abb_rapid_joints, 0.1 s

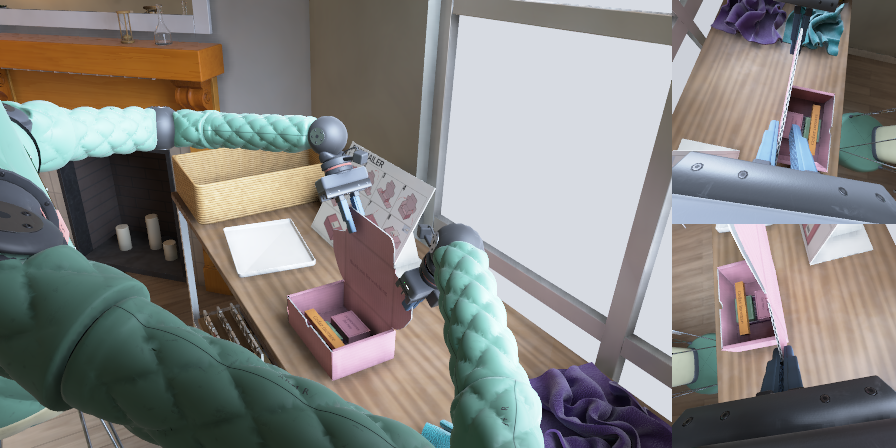R joints 62 49 -72 109 90 -66 -36, 730 -118 173, 0 54 -84, 100 -1 0, 2. L joints 70 48 -73 112 92 -66 -34, 730 85 255, 4 -55 -83, -100 3 -7, 16. Torso joints 719. Base. Camera 157 -824 796, 44 78 -45, 87 -50 0
T_ROB_R: MoveAbsJ [62.4,48.9,-71.6,108.9,90.5,-65.6,-36.5], vmax, fine, tool0;
T_ROB_R: g_MoveTo 2.3;
T_ROB_L: MoveAbsJ [69.6,47.6,-72.6,111.9,92.0,-66.3,-33.5], vmax, fine, tool0;
T_ROB_L: g_MoveTo 16.4;
Set_torso [719.4];
Set_base [0.0,0.0,0.0];

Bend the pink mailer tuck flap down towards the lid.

T_ROB_R: MoveAbsJ [62.3,48.9,-71.6,108.9,90.4,-65.4,-36.5], vmax, fine, tool0;
T_ROB_R: g_MoveTo 0.0;
T_ROB_L: MoveAbsJ [68.3,50.2,-74.4,118.3,76.8,-57.9,-30.8], vmax, fine, tool0;
T_ROB_L: g_MoveTo 14.3;
Set_base [0.0,-0.1,0.0];
